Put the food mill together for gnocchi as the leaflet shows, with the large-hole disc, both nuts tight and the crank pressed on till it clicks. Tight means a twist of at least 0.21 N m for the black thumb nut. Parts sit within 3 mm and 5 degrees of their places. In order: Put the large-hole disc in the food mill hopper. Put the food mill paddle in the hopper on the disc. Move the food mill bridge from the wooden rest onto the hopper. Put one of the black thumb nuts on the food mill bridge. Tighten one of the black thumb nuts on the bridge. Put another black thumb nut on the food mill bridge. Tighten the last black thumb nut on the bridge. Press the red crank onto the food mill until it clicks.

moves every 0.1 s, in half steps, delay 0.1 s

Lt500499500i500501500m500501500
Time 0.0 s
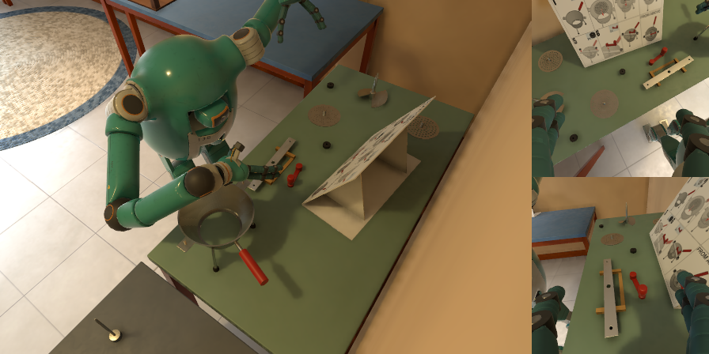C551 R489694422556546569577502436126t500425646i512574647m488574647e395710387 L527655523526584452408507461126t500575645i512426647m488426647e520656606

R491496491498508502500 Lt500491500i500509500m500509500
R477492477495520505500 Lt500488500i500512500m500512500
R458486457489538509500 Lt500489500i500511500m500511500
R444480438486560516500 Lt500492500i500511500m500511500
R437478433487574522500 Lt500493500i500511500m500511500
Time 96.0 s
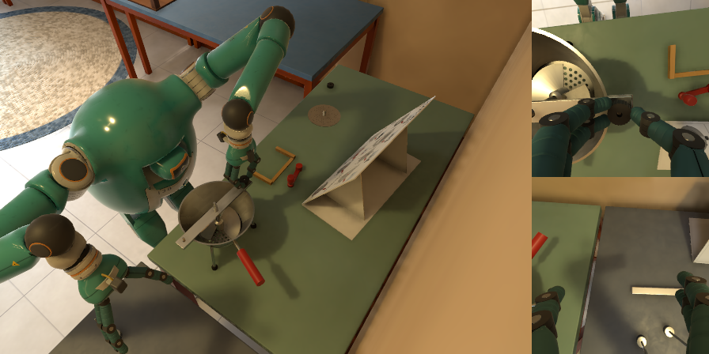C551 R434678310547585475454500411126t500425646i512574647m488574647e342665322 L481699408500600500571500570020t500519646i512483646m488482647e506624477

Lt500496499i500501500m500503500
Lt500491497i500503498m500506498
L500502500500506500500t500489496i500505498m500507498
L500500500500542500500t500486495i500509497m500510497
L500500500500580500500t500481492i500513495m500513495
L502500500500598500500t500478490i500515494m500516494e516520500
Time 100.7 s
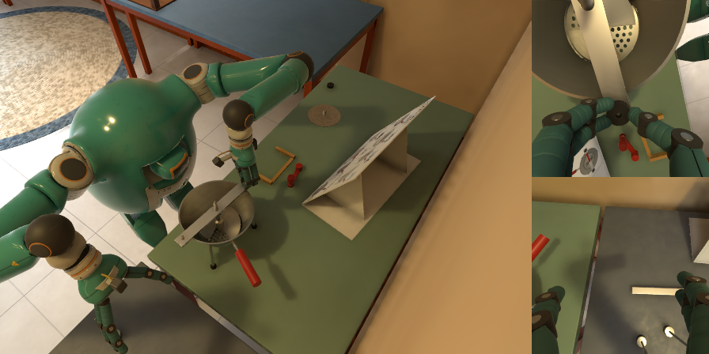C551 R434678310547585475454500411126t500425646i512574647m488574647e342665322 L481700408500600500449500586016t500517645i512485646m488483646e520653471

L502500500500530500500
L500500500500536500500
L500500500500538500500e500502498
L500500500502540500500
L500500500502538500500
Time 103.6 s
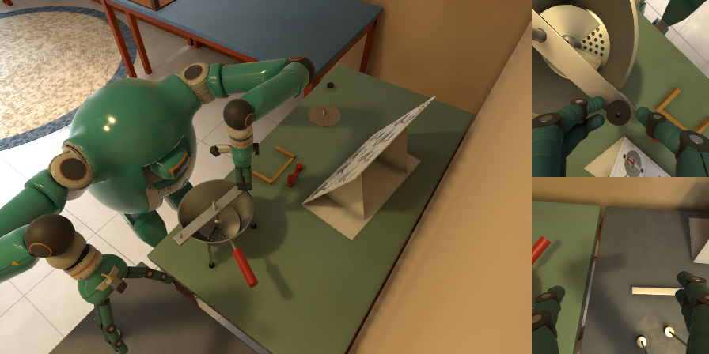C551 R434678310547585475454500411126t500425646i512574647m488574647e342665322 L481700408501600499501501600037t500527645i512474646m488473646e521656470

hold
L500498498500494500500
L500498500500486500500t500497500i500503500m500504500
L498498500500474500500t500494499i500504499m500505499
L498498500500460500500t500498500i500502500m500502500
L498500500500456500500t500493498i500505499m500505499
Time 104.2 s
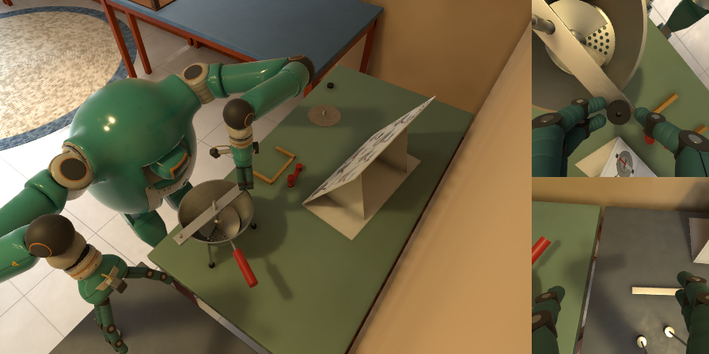C551 R434678310547585475454500411126t500425646i512574647m488574647e342665322 L481699408501600499487501599031t500524645i512476646m488477646e521656470

L498500500500458500500t500488497i500509498m500509498
L498500498500468500500t500500501i500500501m500500501
L500500498500478500500t500496500i500503500m500503500
L500500500500486500500t500486494i500510497m500512496
L500500500t500478489i500517493m500518493
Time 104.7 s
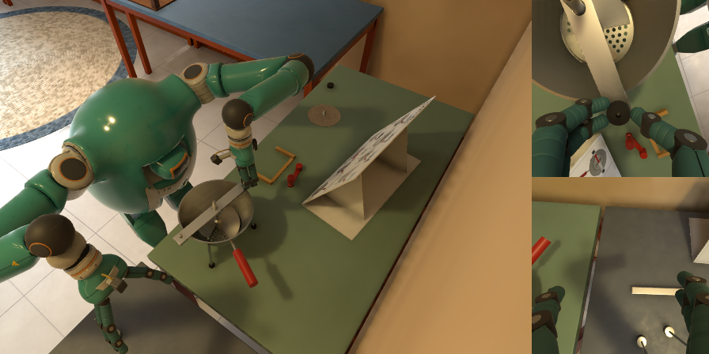C551 R434678310547585475454500411126t500425646i512574647m488574647e342665322 L481699408501600500459501591023t500520645i512480646m488480646e520654470

L500500500500498500500t500484493i500511496m500513495
Lt500482493i500513496m500515495
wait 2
Lm500516495
hold
L500500500500502500500
L500500500500512500500e500498502
L500500500500524500500
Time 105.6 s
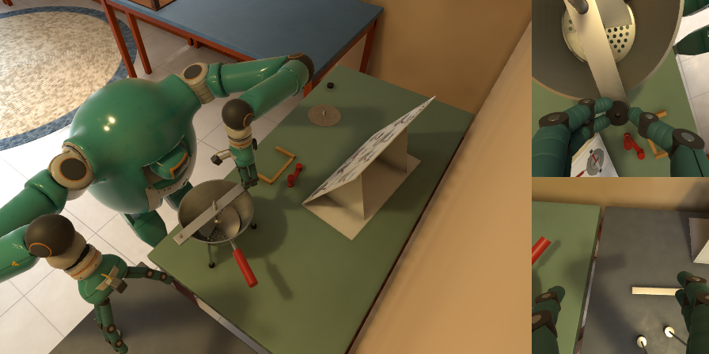C551 R434678310547585475454500411126t500425646i512574647m488574647e342665322 L481699408501600500457501590018t500517644i512483645m488481646e520654470

L500500500500530500500
L500500500500532500500
L500500500500532500500t500480490i500515494m500517493
L500500500500532500500t500477488i500517493m500519492
L500500500500532500500t500475487i500519492m500520491
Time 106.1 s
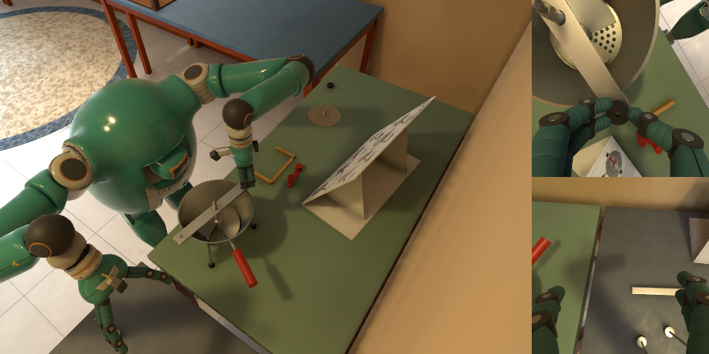C551 R434678310547585475454500411126t500425646i512574647m488574647e342665322 L481699408501600499481501598016t500516644i512483645m488483646e521655470

L498498500500532500500e500500500
L498498500500524500500i500520492
L500500500500496500500
hold
hold
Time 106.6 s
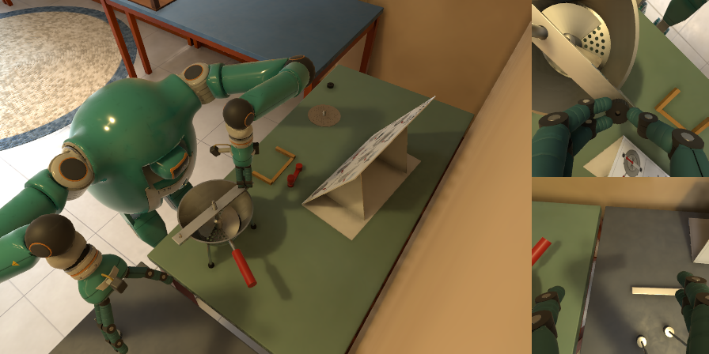C551 R434678310547585475454500411126t500425646i512574647m488574647e342665322 L481699408501600499497501600016t500516644i512483645m488484645e521656470

hold
hold
L498500500500510500500
L498500500500518500500
L500500500500522500500
L500500500500522500500
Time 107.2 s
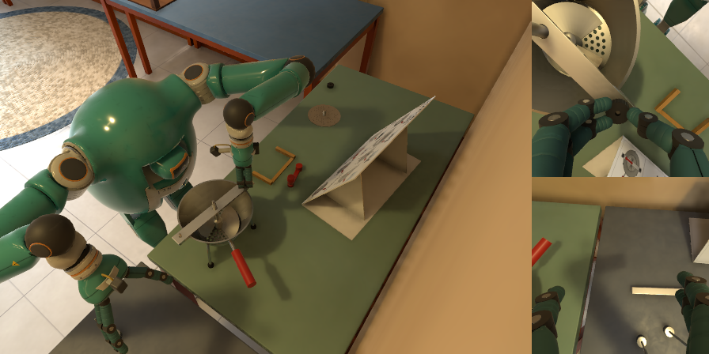C551 R434678310547585475454500411126t500425646i512574647m488574647e342665322 L481699408501600499499501600016t500516644i512482645m488484645e521656470

L500500500500500500500
hold
hold
hold
hold
R502502502502500500500t500501500i500499500m500499500 Lt500477488m500517493
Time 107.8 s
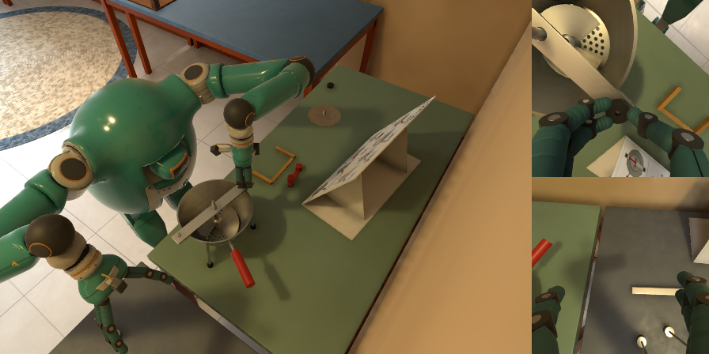C551 R434678310547585475454500411126t500425646i512574647m488574647e342665322 L481699408501600499504501600016t500516644i512482646m488484645e521657470

R517506508511504505500t500509500i500491500m500491500 Lt500488495i500510496m500508497
R536514518523510509500t500512500i500488500m500488500 Lt500501500i500500501m500500501
R560522529542518513500t500511500i500489500m500489500 Lt500502500i500499500m500499500
R575530537561524517500t500508499i500490499m500490499e616520480 Lt500503500i500498500m500497500
R584532540573528517500t500506500i500489500m500489500e610512490 Lt500503500i500497500m500496500
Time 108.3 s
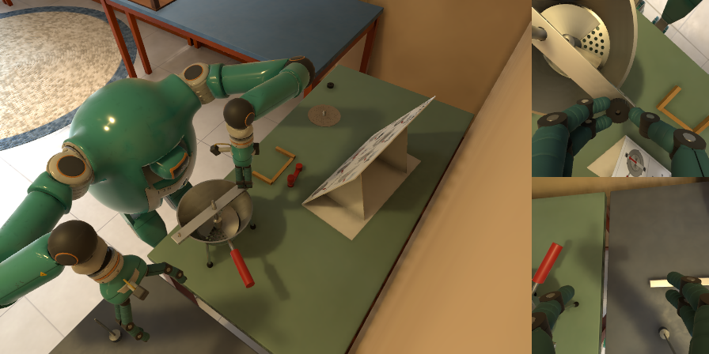C551 R444682315539592493445517418106t500438646i512561647m488561647e356669318 L481699408501600499504501600020t500519644i512480646m488483646e521657470

R584534540578530513500t500506500i500489500m500489500e590522497 L500500500500500500500t500506500i500494500m500492500
R584536542575530505500t500506500i500488500m500488500 L500498500500492500500t500507501i500493500m500491500
R586544544568526500500t500507500i500489500m500489500 L498498500500482500500i500496500m500494500
R586536546546518496500t500508500i500489500m500489500 L498494500500470500500m500497501
R578534545522508497500t500509500i500488500m500488500 L498498500500460500500t500502501
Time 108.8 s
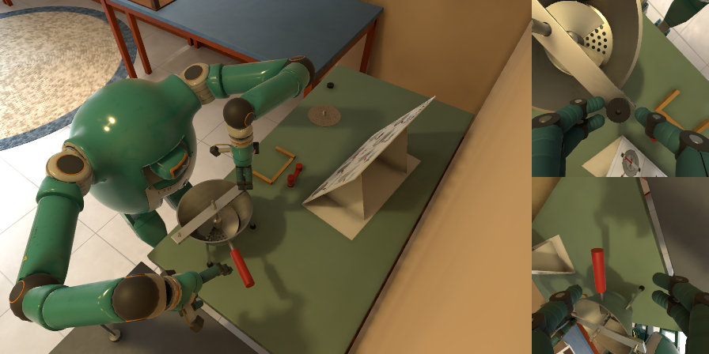C551 R466691328536582545427555459080t500447646i512544647m488544647e380677317 L481699408501600499495501600035t500526645i512474646m488474646e521656470

R559524535506504497500t500509500i500489500m500489500 L500500500500450500500
R539516521t500509500i500495500m500495500 L500500500500446500500e497484504
R517508510t500508500i500496500m500496500 L498500500500444500500
Rt500511500 L498500498500444500500
Rt500506499i500493499m500493499 L500502500500448500500
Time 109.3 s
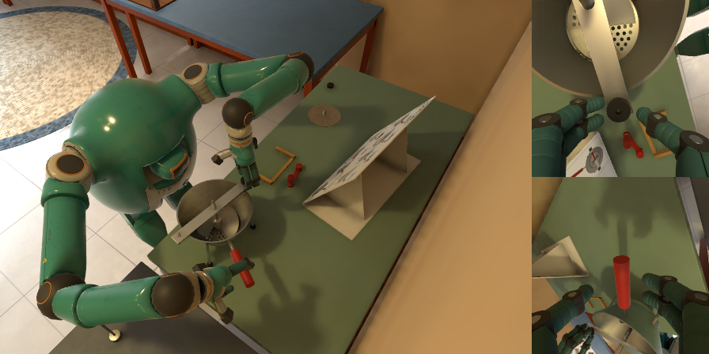C551 R478696334538579548426557464055t500460646i512533647m488533647e390682319 L481699408502600500450501586037t500528646i512474646m488473647e520653471

Rt500502500i500499500m500499500 L500500498500454500500
Rt500505499i500496499m500496499 L500498500500464500500
Rt500503500i500502500m500502500 L500500500500476500500
Rt500502500 L500500500
hold
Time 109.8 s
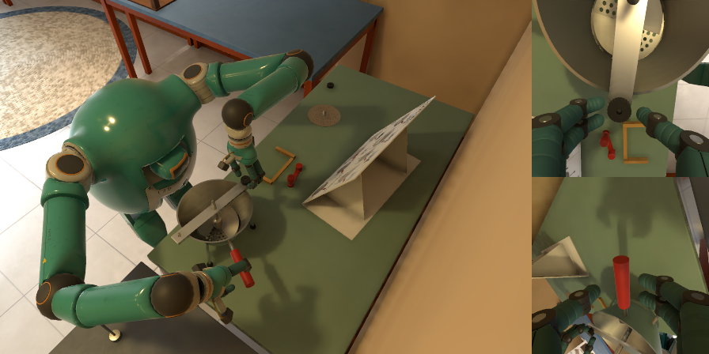C551 R478696334538579548427557464044t500468645i512529646m488529646e390682319 L481699408502600500424501565037t500528646i512474646m488473647e520652471

L500500500500500500500
hold
R502500500t500504500i500496500m500496500
R507510505t500505500
R512520513500498500500t500501500i500499500m500499500
R512528517t500504499i500497500m500497500
R514528516t500502500i500499500m500499500
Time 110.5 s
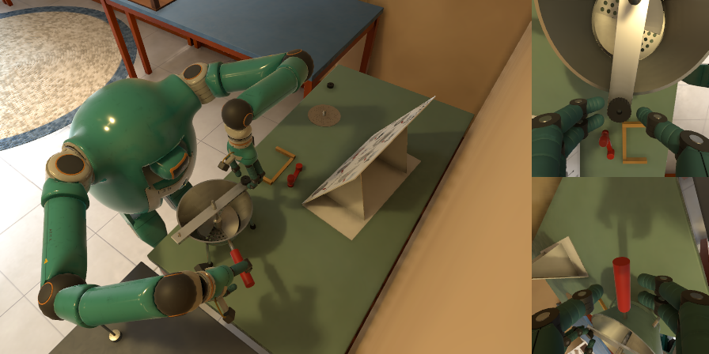C551 R479697335538579548426557464039t500471645i512528646m488528646e390684320 L481699408502600500424501565037t500528646i512474646m488473647e520652471

R514530516t500505499i500497499m500497499
R514528516t500499500i500501500m500501500
R514526514t500499500i500500501m500500501
R510520513i500500501m500500501
R505512507
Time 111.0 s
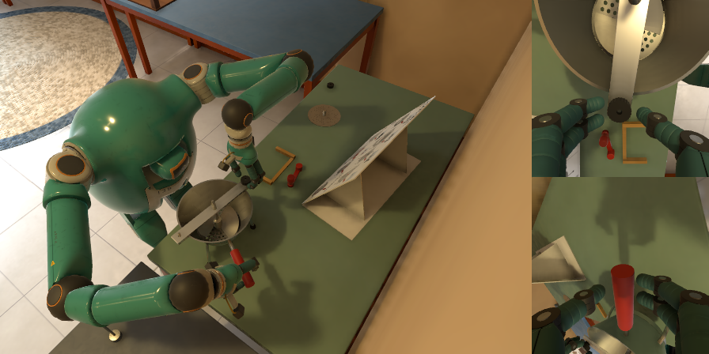C551 R483705340538579548427557463036t500473645i512527646m488527646e392688321 L481699408502600500424501565037t500528646i512474646m488473647e520652471

hold
hold
Rt500503501i500495500m500495500
Rt500504501
Ri500494500m500494500
Rt500505500i500494500m500494500
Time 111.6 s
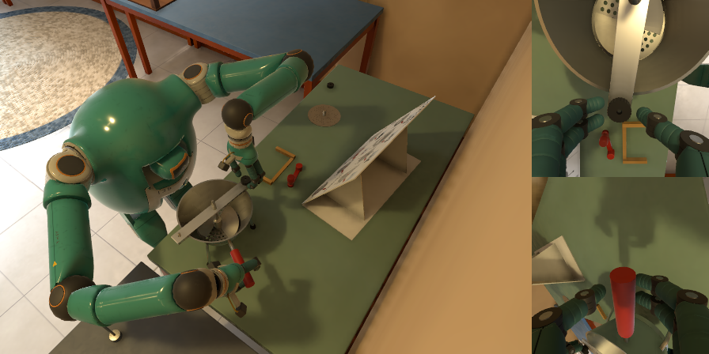C551 R484707341538579548427557463033t500474645i512524647m488524647e392689321 L481699408502600500424501565037t500528646i512474646m488473647e520652471

Rt500506500i500494500m500494500
Rt500506500i500494500m500499500
Rt500506500i500494500
Rt500506500i500494500
Rt500506500i500494500m500500499
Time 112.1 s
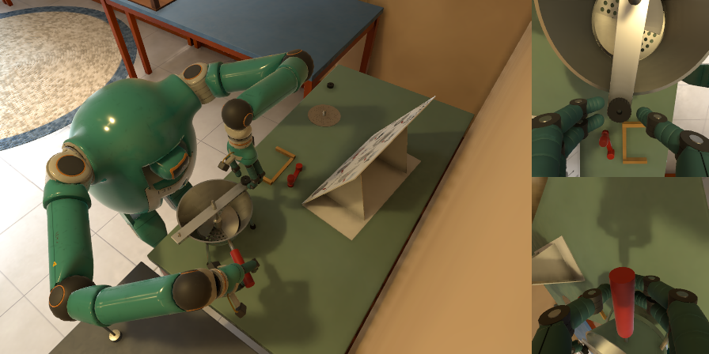C551 R483707341538579548427557463017t500483646i512515647m488520647e392689321 L481699408502600500424501565037t500528646i512474646m488473647e520652471

Rt500506499i500499499
Rt500502499i500497499m500497499
Rt500504498i500494498m500494499
Ri500493497m500493498
Rt500505498
Ri500494498
Rm500495499
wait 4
R500496498
hold
hold
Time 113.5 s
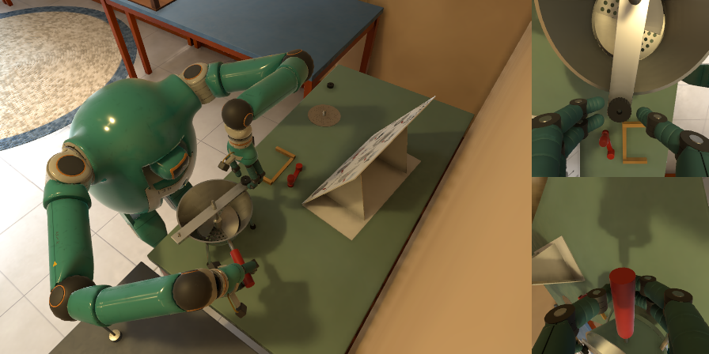C551 R484707341538579548427557463011t500488645i512512647m488519647e392689321 L481699408502600500424501565037t500528646i512474646m488473647e520652471

L496502499t500498500i500502501m500502500
L496502497t500495499i500503500m500504499
R500498500 L498502496t500496500m500503500
Lt500495500i500505500m500505500
Lt500496500
Lt500495500i500504500m500505500
